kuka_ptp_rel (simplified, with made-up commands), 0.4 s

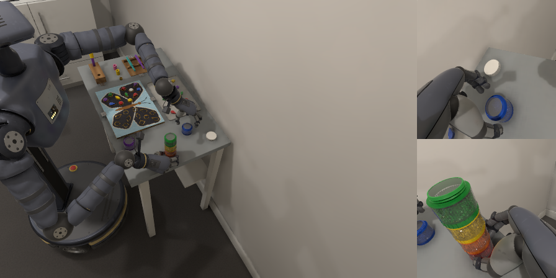R joints 21 28 -43 116 7 -58 97, 542 -33 22, 30 70 -65, 92 -39 0, 40, tips 15 17 124, 24 73 125, 7 71 126, -10 43 56, -22 42 51. L joints 89 36 -100 99 52 -66 73, 609 125 63, 0 0 -100, -100 1 0, 66, tips 15 -6 125, 24 -87 126, 6 -86 126, -10 -40 66, -22 -39 60. Torso joints 621. Base. Camera 598 -685 1021, 9 60 -79, 99 0 11

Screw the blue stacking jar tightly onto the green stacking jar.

R: GRIP(25.3)
L: PTP_REL {A1 -2.22, A2 -0.60, A3 -1.62, A4 -1.35, A5 -2.72, A6 2.32, A7 1.54}
L: GRIP(54.3)
L: SET_thumb({thumb_x 0.1, thumb_y -4.8, thumb_z 0.0})
L: SET_index({index_x 0.0, index_y 5.6, index_z 0.0})
L: SET_middle({middle_x -0.1, middle_y 6.9, middle_z 0.1})
